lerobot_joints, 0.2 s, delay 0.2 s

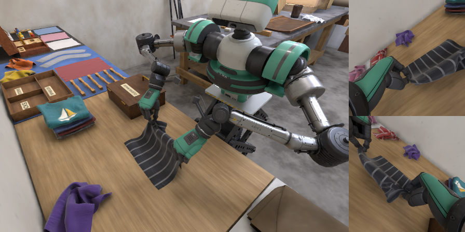R joints 81 63 -80 134 50 -68 71, 438 -107 95, -2 17 -99, 99 14 0, 0, tips 16 43 122, 16 55 124, 7 45 63, -10 43 56, -22 42 51. L joints 60 55 -57 125 49 -71 56, 484 108 94, -1 -18 -98, -98 18 -2, 0, tips 11 -45 122, 19 -49 124, 7 -46 62, -10 -44 56, -22 -42 51. Torso joints 226. Base. Camera 798 430 641, -52 -58 -63, -75 66 0
{"right_j1.pos": 80.7, "right_j2.pos": 63.1, "right_j3.pos": -79.6, "right_j4.pos": 134.5, "right_j5.pos": 50.0, "right_j6.pos": -68.0, "right_j7.pos": 71.2, "right_grip.pos": 0, "right_thumb_x.pos": 16.2, "right_thumb_y.pos": 43.3, "right_thumb_z.pos": 122.3, "right_index_x.pos": 16.4, "right_index_y.pos": 54.6, "right_index_z.pos": 124.3, "right_middle_x.pos": 6.6, "right_middle_y.pos": 44.9, "right_middle_z.pos": 62.9, "right_ring_x.pos": -10.1, "right_ring_y.pos": 42.8, "right_ring_z.pos": 56.1, "right_little_x.pos": -22.1, "right_little_y.pos": 41.5, "right_little_z.pos": 50.6, "left_j1.pos": 60.4, "left_j2.pos": 55.4, "left_j3.pos": -56.8, "left_j4.pos": 125.0, "left_j5.pos": 48.9, "left_j6.pos": -70.8, "left_j7.pos": 56.0, "left_grip.pos": 0, "left_thumb_x.pos": 10.6, "left_thumb_y.pos": -45.4, "left_thumb_z.pos": 121.8, "left_index_x.pos": 19.3, "left_index_y.pos": -49.4, "left_index_z.pos": 124.0, "left_middle_x.pos": 6.8, "left_middle_y.pos": -45.8, "left_middle_z.pos": 62.1, "left_ring_x.pos": -10.2, "left_ring_y.pos": -43.6, "left_ring_z.pos": 55.7, "left_little_x.pos": -22.1, "left_little_y.pos": -42.4, "left_little_z.pos": 50.6, "t1.pos": 226.1, "forward.pos": 0.0, "left.pos": 0.0, "turn_left.pos": 0.0}

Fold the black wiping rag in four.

{"right_j1.pos": 78.9, "right_j2.pos": 65.8, "right_j3.pos": -79.5, "right_j4.pos": 140.9, "right_j5.pos": 53.2, "right_j6.pos": -71.2, "right_j7.pos": 74.0, "right_grip.pos": 0, "right_thumb_x.pos": 21.8, "right_thumb_y.pos": 81.1, "right_thumb_z.pos": 97.5, "right_index_x.pos": 24.8, "right_index_y.pos": 16.6, "right_index_z.pos": 98.8, "right_middle_x.pos": 6.6, "right_middle_y.pos": 44.9, "right_middle_z.pos": 62.7, "right_ring_x.pos": -10.2, "right_ring_y.pos": 43.0, "right_ring_z.pos": 56.0, "right_little_x.pos": -21.7, "right_little_y.pos": 41.5, "right_little_z.pos": 50.5, "left_j1.pos": 58.5, "left_j2.pos": 59.1, "left_j3.pos": -55.8, "left_j4.pos": 132.0, "left_j5.pos": 53.5, "left_j6.pos": -74.9, "left_j7.pos": 59.1, "left_grip.pos": 0, "left_thumb_x.pos": 17.3, "left_thumb_y.pos": -64.9, "left_thumb_z.pos": 113.2, "left_index_x.pos": 20.6, "left_index_y.pos": -30.1, "left_index_z.pos": 113.5, "left_middle_x.pos": 6.8, "left_middle_y.pos": -44.8, "left_middle_z.pos": 62.6, "left_ring_x.pos": -10.3, "left_ring_y.pos": -43.6, "left_ring_z.pos": 55.6, "left_little_x.pos": -21.7, "left_little_y.pos": -42.4, "left_little_z.pos": 50.7, "t1.pos": 226.3, "forward.pos": 0.0, "left.pos": 0.0, "turn_left.pos": 0.0}
